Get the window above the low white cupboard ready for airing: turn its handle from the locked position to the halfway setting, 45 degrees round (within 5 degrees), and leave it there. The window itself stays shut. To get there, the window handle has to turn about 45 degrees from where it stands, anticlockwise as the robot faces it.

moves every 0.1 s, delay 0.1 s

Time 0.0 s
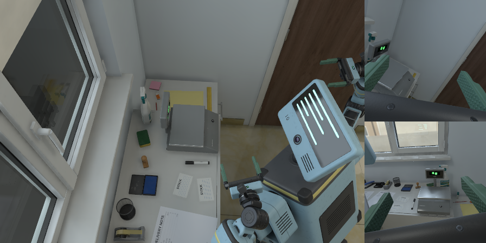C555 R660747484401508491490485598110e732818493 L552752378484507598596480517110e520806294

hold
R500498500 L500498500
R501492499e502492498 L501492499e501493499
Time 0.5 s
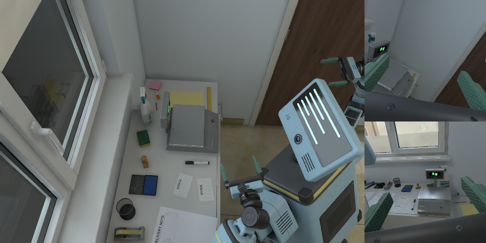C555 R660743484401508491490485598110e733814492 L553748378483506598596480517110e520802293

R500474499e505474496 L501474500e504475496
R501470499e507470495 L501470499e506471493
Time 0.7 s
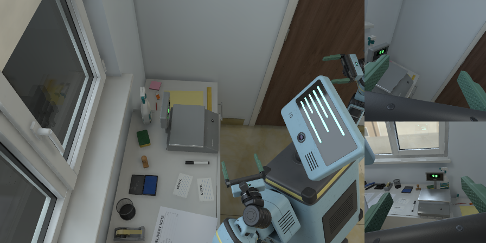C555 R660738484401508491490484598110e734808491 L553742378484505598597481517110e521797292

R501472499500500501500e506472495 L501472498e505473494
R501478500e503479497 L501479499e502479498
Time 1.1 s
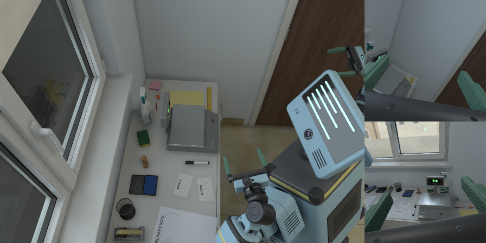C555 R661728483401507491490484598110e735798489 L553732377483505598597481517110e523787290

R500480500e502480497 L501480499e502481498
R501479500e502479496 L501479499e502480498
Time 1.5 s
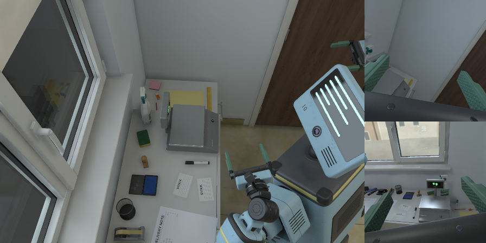C555 R661719483401507491490484598110e736790488 L553723377483505598597481517110e524778289

R496492503499500499500e498489498 L497492504499500499500e498491505
R496499503 L497499504
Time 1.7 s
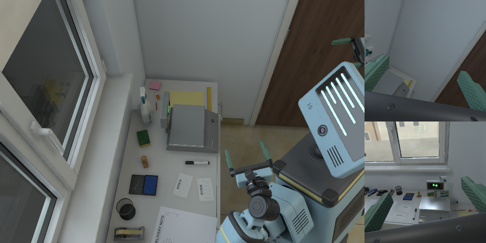C555 R660717484401507491490484598110e736787487 L553721378484506598597480517110e523776290

R498501502
hold
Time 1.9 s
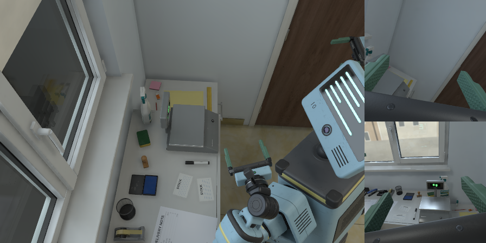C555 R659718485401508491490485598110e735788488 L552722379484507598596480517110e523777291

hold
hold
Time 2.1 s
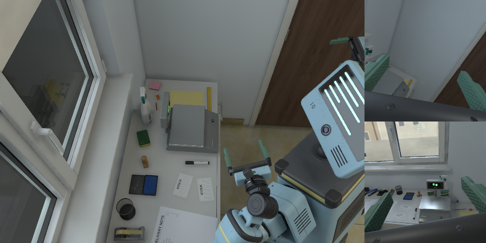C555 R659717484401507491490485598110e736787487 L552722379484506598596480517110e523776291

L488495498500497501500
L474491496501494502500
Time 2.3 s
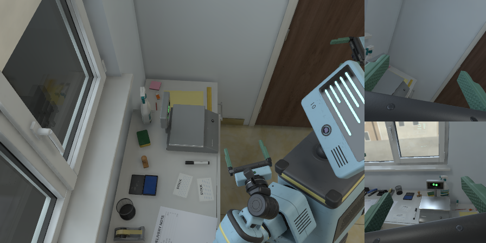C555 R660717484401507491490485598110e736787487 L550721378482506598596481519110e523776291

L461487494501490503500
L453485492501488503500
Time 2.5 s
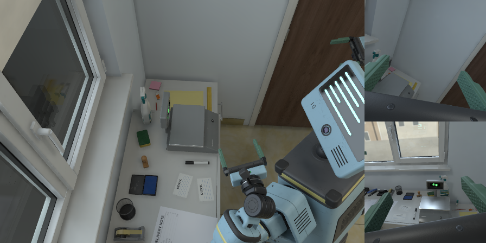C555 R659717484401507491490485598110e736787487 L545719377478505597596482523110e522777292

L448483491501486504500
L447484492501486504500
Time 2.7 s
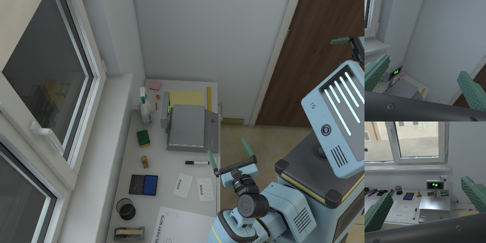C555 R659717484401507491490485598110e736787487 L531715375466504594593485534110e522778292

L447484492501486504500
L447484492501486504500
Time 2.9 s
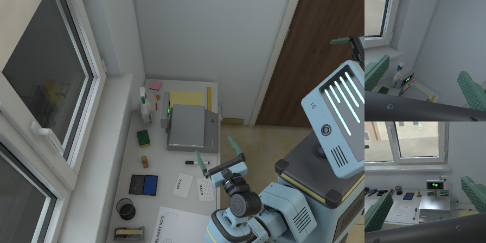C555 R659717484401507491490485598110e736787487 L520712373457502590589487543110e523777291

L447484492501486504500
L448485492501486504500
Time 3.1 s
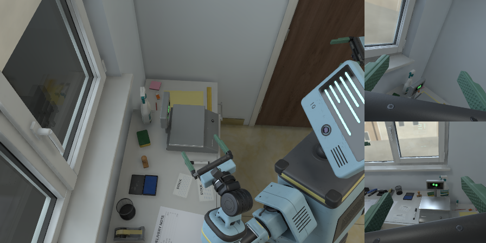C555 R659717484401507491490485598110e736787487 L508708372448501585585490552110e524776290

L447486492501485503500
L447486492501485503500
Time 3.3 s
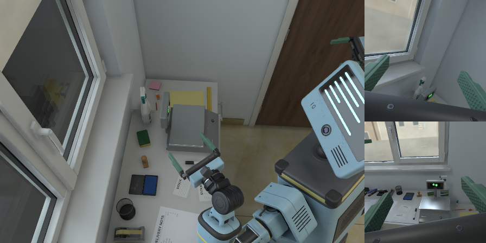C555 R659717484401507491490485598110e736787487 L497705370439499579579491561110e525773288

L448487492501486504500
L447487493500486504500
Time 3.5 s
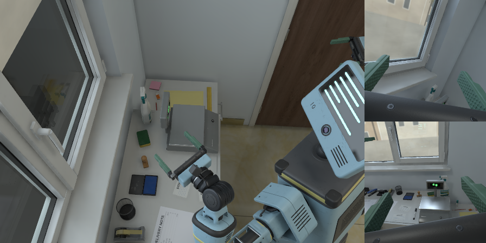C555 R660717484401507491490485598110e736787487 L485703368431497572572493569110e527768285

L446488493500486503500
R501500500 L447488493500485503500
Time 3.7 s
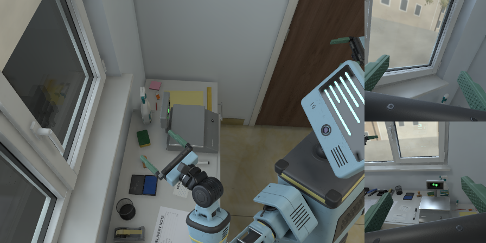C555 R659717484401507491490485598110e736787487 L476701367426496567567495574110e529765284

L448489494500485503500
L447489494500486503500
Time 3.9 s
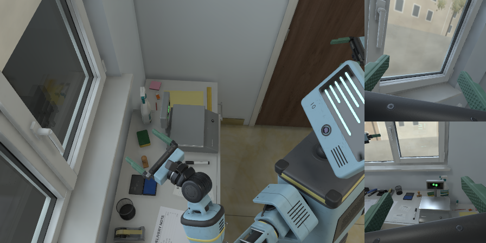C555 R660717484401507491490485598110e736787487 L462698365417495556556497583110e534752283

L447490494501486503500
L448490494500486503500
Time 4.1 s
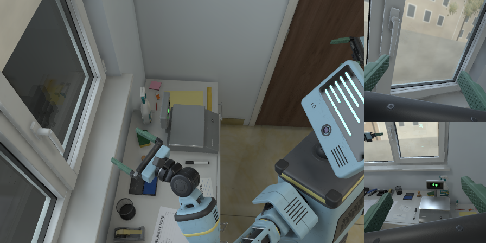C555 R660717484401507491490485598110e736787487 L451696364412493547547498588110e535744286

L453491495500487503500
L459492496500489502500
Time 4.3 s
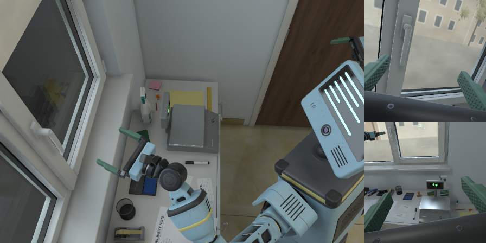C555 R660717484401507491490485598110e736787487 L440694363408491539539499592110e535737291

L468494497500491501500
L477496498500493501500
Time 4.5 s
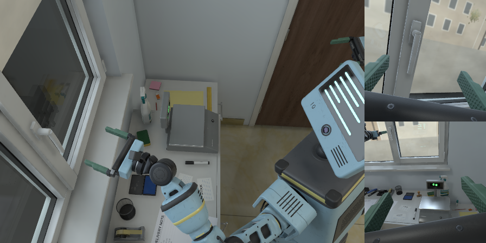C555 R660717484401507491490485598110e736787487 L433692362406491532532500595110e534733296

L488497499
L497499499
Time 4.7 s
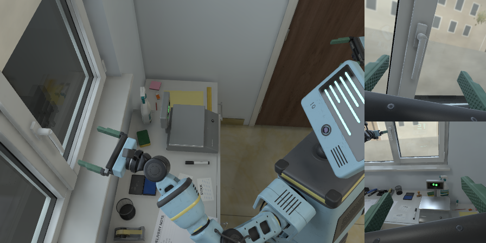C555 R660717484401507491490485598110e736787487 L430692362405490529530500596110e533732298

hold
hold
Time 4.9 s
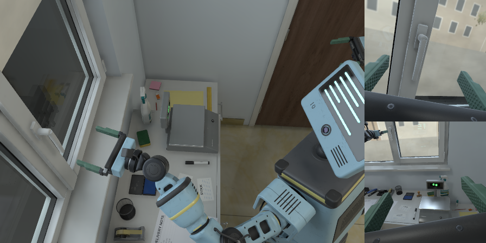C555 R660717484401507491490485598110e736787487 L430692362405490529530500596110e533732298

L490506502500499501460
L480513504500499500460
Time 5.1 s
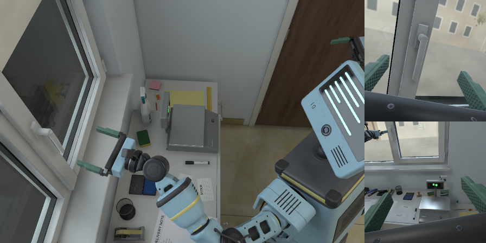C555 R660717484401507491490485598110e736787487 L429693362405489529529500596105e532732299

L470520506500499500460
L465521507500499500460
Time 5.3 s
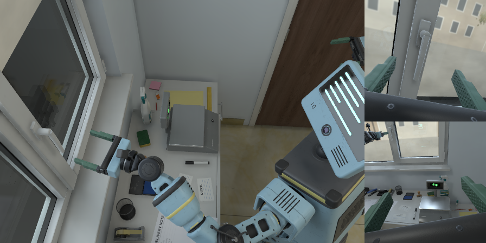C555 R660717484401507491490485598110e736787487 L423697363405490528528500596076e530732302

L462523508500499500472
L462520508
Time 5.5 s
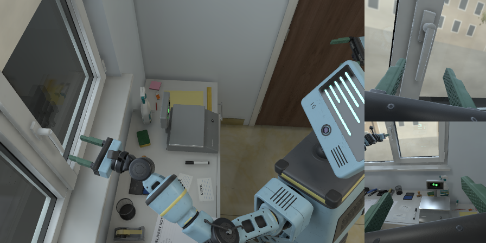C555 R660717484401507491490485598110e736787487 L414701365404490528528500596048e527733308

L466517508501499500500
L471513507
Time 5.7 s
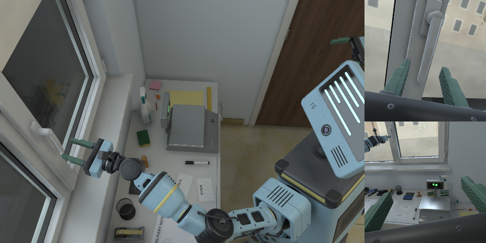C555 R660717484401507491490485598110e736787487 L407705367404490527527500596048e524733315

L478509505500499500500
L484505503
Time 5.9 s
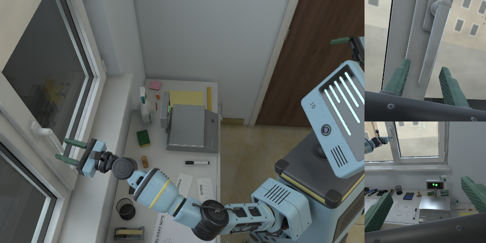C555 R660717484401507491490485598110e736787487 L402708368404490527527500596048e522734321

L490503502
R500500500 L494502501
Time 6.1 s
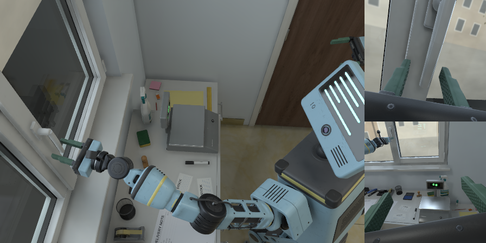C555 R660717484401507491490485598110e736787487 L399708369404490527527500596048e521734325

L497500501
hold
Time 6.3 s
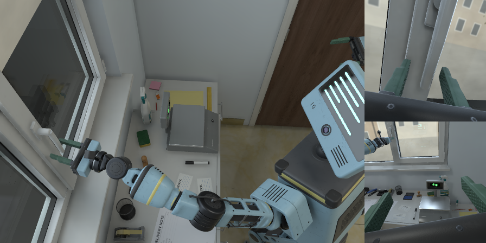C555 R660717484401507491490485598110e736787487 L399708369404490527527500596048e520734326

hold
L500500499500500500460
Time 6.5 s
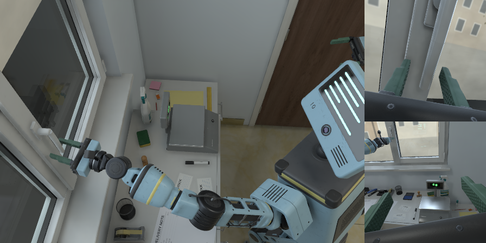C555 R660717484401507491490485598110e736787487 L399708369404490527527500596048e520734326

L500500499500500500460
L500500500500500500460
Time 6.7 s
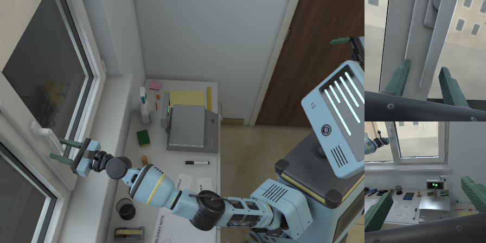C555 R660717484401507491490485598110e736787487 L399708369404490527527500596039e520734326

L500500500500500500468
hold
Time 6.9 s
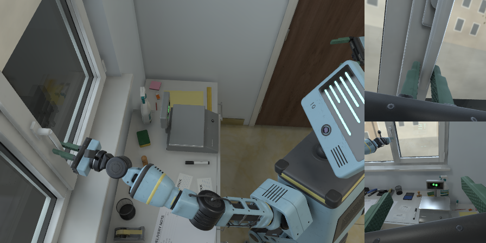C555 R660717485401507491490485598110e736787487 L399708370404490527527501596017e520734326

hold
hold
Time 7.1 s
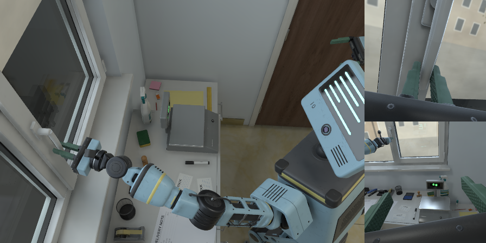C555 R660717484401507491490485598110e736787487 L399708370404490527527501596017e520734326

hold
L500499502501501500500
L502498508501502501500
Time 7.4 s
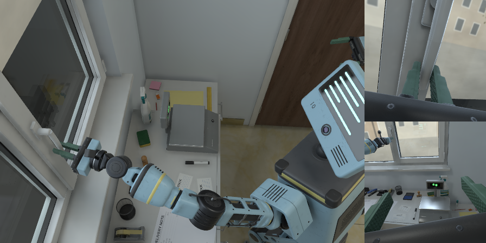C555 R660717485401507491490485598110e736787487 L399708370404490527527501596017e520734327

L504497516503504501500
L506496523507505501500
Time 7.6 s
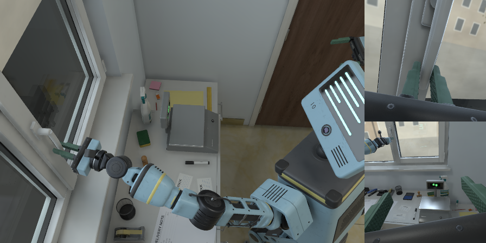C555 R660717484401507491490484598110e736787487 L399708370404490527527501596017e520734327

L507494530512505500500
L507493534516505499500
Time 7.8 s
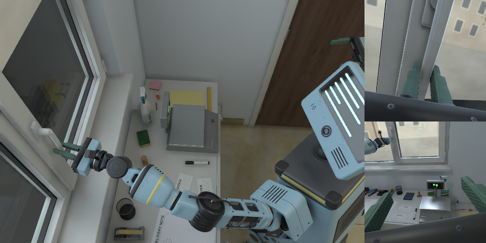C555 R659717483401507491490484598110e736787487 L399708371405488527528496596017e519736327

L507491535517504499500
L507489534516504499500
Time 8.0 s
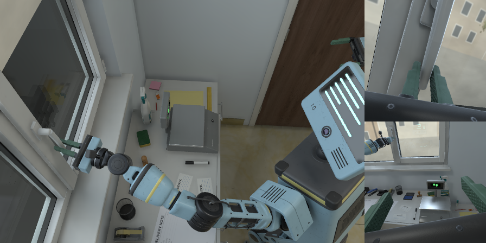C555 R659717483401508491490484598110e736787487 L399708374405486526528484595017e518738328

L508488534516505500500
L509487534516505500500
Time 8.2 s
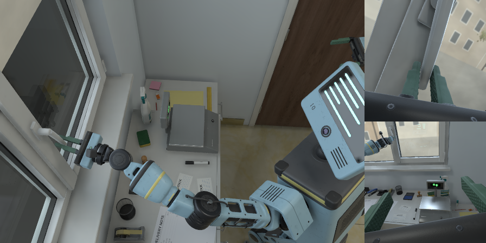C555 R659717483401508491490484598110e736787487 L399707377404484525528473592017e517739330

L508486533516504500500
L508485532516504499500
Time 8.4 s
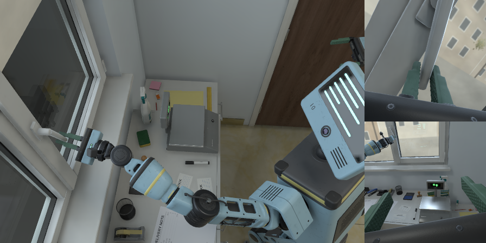C555 R659717483401508491490484598110e736787487 L399706380404482523528462588017e517740333

L508484531516504499500
L508483530516504500500
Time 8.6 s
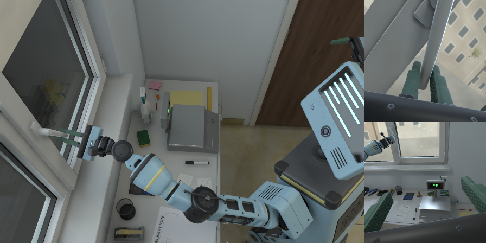C555 R659717483401508491490484598110e736787487 L400705382404481520527452583017e516740336

L508483528515504500500
L508483526513504500500
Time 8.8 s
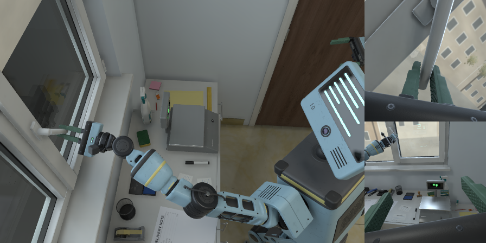C555 R659717483401508491490484598110e736787487 L400704385404480518527442577017e516741340

L507485523510504501500
L507486521507504501500
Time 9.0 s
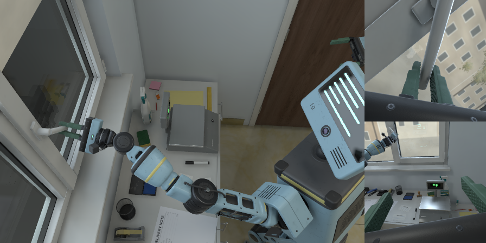C555 R659717483401508491490484598110e736787487 L400702386404479516526435571017e516740343

L507488519504503502500
L507489518502503502500
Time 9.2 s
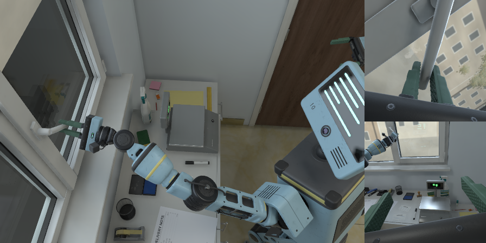C555 R659717483401508491490484598110e736787487 L400701387404479516526432569017e517740344

L507490517
hold
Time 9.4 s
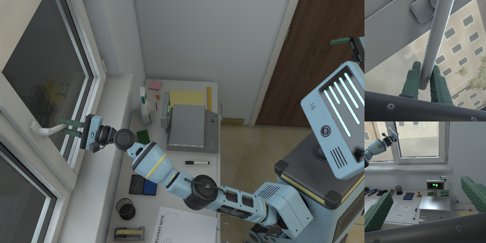C555 R659717483401508491490484598110e736787487 L400701387403479515526432568017e517740344

L506491515
L503494509500502501500
L500498501500500500525
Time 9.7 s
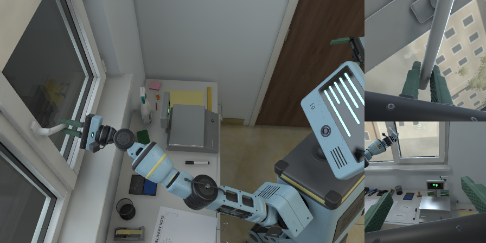C555 R659717484401507491490484598110e736787487 L400701387403479515526432568017e517740344

L499499500
hold
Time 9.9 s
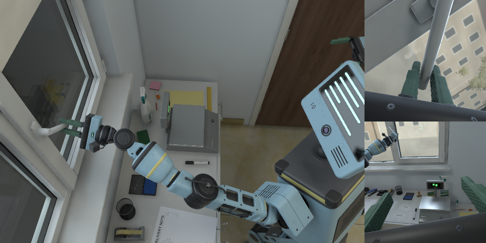C555 R660717484401507491490485598110e736787487 L400701387403479515526432569032e517740345

hold
L501500498500500500540
